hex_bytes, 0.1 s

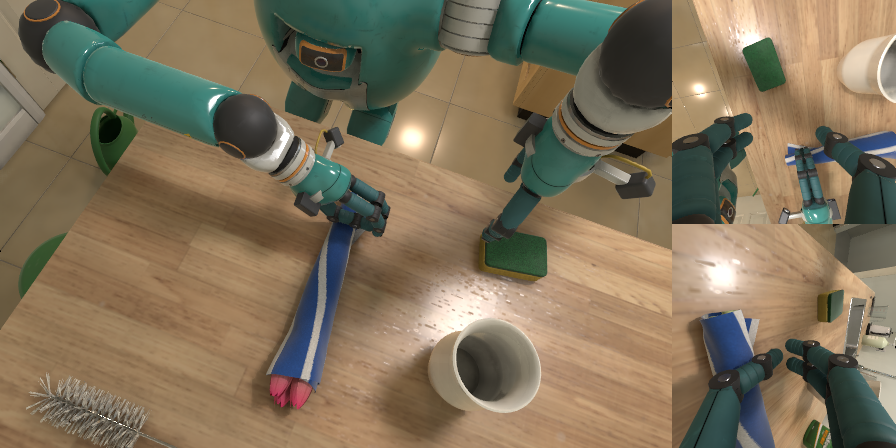R 99 565 247, 73 65 -21, 63 -76 -19, 2, tips 0 -10 146, 12 10 147, -12 10 147. L 240 432 220, 1 100 0, -55 0 -83, 70, tips 0 44 145, 12 -42 147, -12 -43 147. Base. Camera 614, 8 92 40, 100 -8 0

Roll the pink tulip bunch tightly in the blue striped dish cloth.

80984C85B7FA82E7DDE928007F1806800800800800800800800800800800800800720800800800800800800800800800800800800
